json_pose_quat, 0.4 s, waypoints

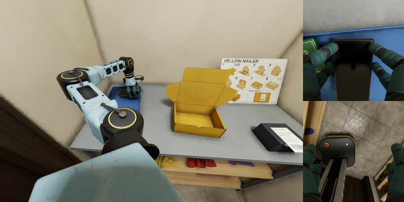R 415 -198 982, -1 0 -100, 0 -100 0, 112, tips 18 -66 131, 19 66 131, -19 66 131, -19 -66 131. L 189 681 869, 9 -4 -99, -42 -91 0, 46, tips 19 31 130, 19 -31 130, -19 -39 131, -19 39 131. Base. Head 68 41. Camera 83 81 1309, 28 70 -65, 93 -37 0
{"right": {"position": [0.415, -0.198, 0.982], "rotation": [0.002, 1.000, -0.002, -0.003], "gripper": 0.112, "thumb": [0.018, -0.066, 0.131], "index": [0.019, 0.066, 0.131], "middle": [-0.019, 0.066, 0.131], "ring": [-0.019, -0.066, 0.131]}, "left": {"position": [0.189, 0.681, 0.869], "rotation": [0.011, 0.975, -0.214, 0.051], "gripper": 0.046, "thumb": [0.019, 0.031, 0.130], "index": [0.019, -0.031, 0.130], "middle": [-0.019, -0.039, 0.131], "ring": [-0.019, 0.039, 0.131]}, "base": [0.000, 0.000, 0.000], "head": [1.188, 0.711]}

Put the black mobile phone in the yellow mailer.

{"right": {"position": [0.415, -0.199, 0.982], "rotation": [0.001, 1.000, -0.002, -0.003], "ring": [-0.019, -0.067, 0.131]}, "left": {"position": [0.206, 0.590, 0.946], "rotation": [0.012, 0.975, -0.218, 0.048], "gripper": 0.047, "thumb": [0.019, 0.033, 0.130], "index": [0.019, -0.031, 0.131], "middle": [-0.019, -0.031, 0.130], "ring": [-0.019, 0.031, 0.130]}, "base": [0.000, 0.000, -0.001]}
